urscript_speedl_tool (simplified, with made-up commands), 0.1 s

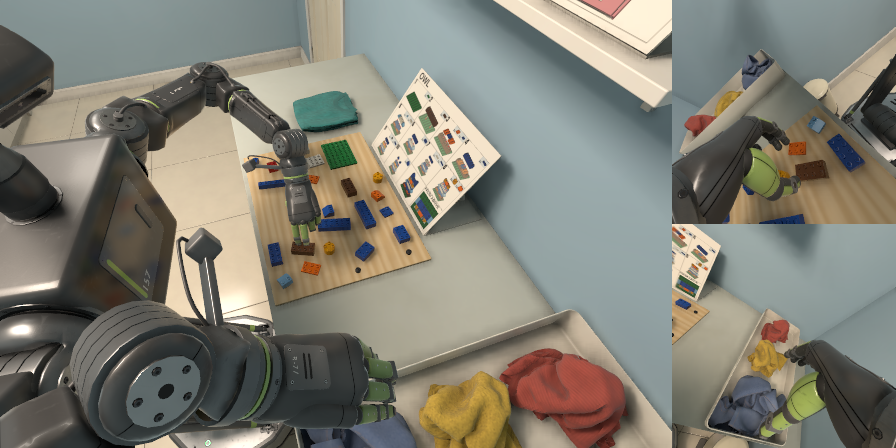R -21 406 85, 0 100 0, 99 0 16, 96, tips 15 -12 123, 21 106 124, 4 106 125, -13 107 122, -28 104 102. L -114 707 506, 0 100 -1, -22 1 98, 49, tips 15 -15 124, 24 -79 125, 6 -78 125, -10 -41 66, -21 -39 60. Base. Camera 820, -2 80 60, 100 3 0

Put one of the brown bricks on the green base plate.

right: speedl(in_tool([0.000, 0.000, 0.000, 0.00, 0.00, 0.00]), a=5)
right: rq_move(0)
right: set_thumb([0.000, 0.000, 0.000])
right: set_index([0.000, 0.000, 0.000])
right: set_middle([0.000, 0.000, 0.000])
right: set_ring([0.000, 0.000, 0.000])
right: set_little([0.000, 0.000, 0.000])
left: speedl(in_tool([0.004, 0.010, 0.109, -0.02, -0.01, 0.68]), a=5)
left: rq_move(126)
left: set_thumb([0.000, 0.000, 0.000])
left: set_index([0.000, 0.000, 0.000])
left: set_middle([0.000, 0.000, 0.000])
left: set_ring([0.000, 0.000, 0.000])
left: set_little([0.000, 0.000, 0.000])
set_base([0.000, 0.000, 0.00])
